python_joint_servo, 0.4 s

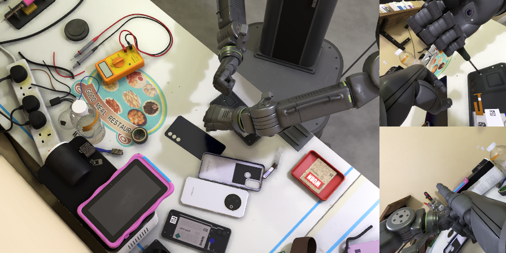R joints -20 7 -20 114 49 10 35, 446 -60 143, 64 76 7, 75 -64 15, 0, tips 59 78 67, 19 36 49, 5 34 43, -10 33 39, -23 30 41. L joints 58 13 -83 70 99 -41 -53, 493 -105 38, 0 -21 -98, 0 98 -21, 6, tips 13 -26 104, 13 -53 105, 6 -37 63, -8 -34 55, -18 -33 50. Torso joints 718. Base. Camera 1045 67 1380, -36 -16 -92, -34 94 -3
right.servo_j([-0.355, 0.122, -0.349, 1.984, 0.856, 0.183, 0.608])
right.gripper.move(0.000)
right.move_thumb(0.059, 0.078, 0.067)
right.move_index(0.019, 0.036, 0.049)
right.move_middle(0.005, 0.034, 0.043)
right.move_ring(-0.010, 0.033, 0.039)
right.move_little(-0.023, 0.030, 0.041)
left.servo_j([1.018, 0.232, -1.451, 1.225, 1.723, -0.717, -0.918])
left.gripper.move(0.006)
left.move_thumb(0.013, -0.026, 0.104)
left.move_index(0.013, -0.053, 0.105)
left.move_middle(0.006, -0.037, 0.063)
left.move_ring(-0.008, -0.034, 0.055)
left.move_little(-0.018, -0.033, 0.050)
torso.move(0.718)
base.move(0.000, 0.000, 0.000)

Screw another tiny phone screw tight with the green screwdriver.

right.servo_j([-0.339, 0.203, -0.369, 1.997, 0.880, 0.174, 0.657])
right.move_thumb(0.054, 0.081, 0.067)
right.move_index(0.019, 0.037, 0.047)
right.move_middle(0.005, 0.037, 0.044)
right.move_ring(-0.010, 0.035, 0.039)
right.move_little(-0.024, 0.031, 0.040)
left.servo_j([1.021, 0.210, -1.459, 1.217, 1.711, -0.709, -0.899])
left.move_thumb(0.012, -0.026, 0.104)
left.move_little(-0.017, -0.033, 0.050)
